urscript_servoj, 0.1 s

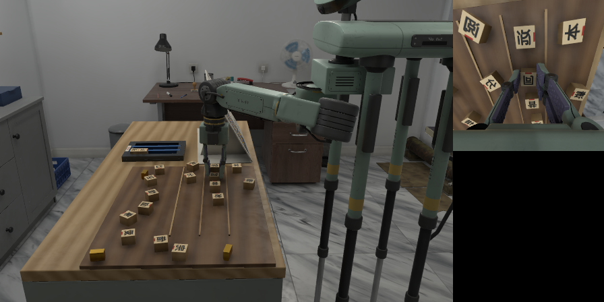R joints -90 103 76 130 71 92 53, 552 131 43, 0 0 -100, -100 9 0, 29. Torso joints 609. Base. Camera 519 1206 508, 0 -94 -35, -100 0 0
servoj([-1.5644, 1.7949, 1.3308, 2.2705, 1.2465, 1.6011, 0.9179])
rq_move(193)
set_torso([0.609])
set_base([0.000, 0.000, 0.0000])

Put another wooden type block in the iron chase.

servoj([-1.5644, 1.7985, 1.3230, 2.2669, 1.2385, 1.6059, 0.9192])
rq_move(210)
